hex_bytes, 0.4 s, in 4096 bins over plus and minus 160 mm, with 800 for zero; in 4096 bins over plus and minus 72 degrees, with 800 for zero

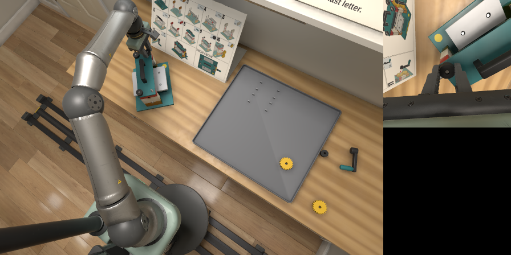R -301 818 590, 0 100 0, -37 0 -93, 24. Base. Camera 958, -13 95 29, 99 14 0

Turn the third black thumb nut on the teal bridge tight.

80280A8017FD7FB8AEADD800800800
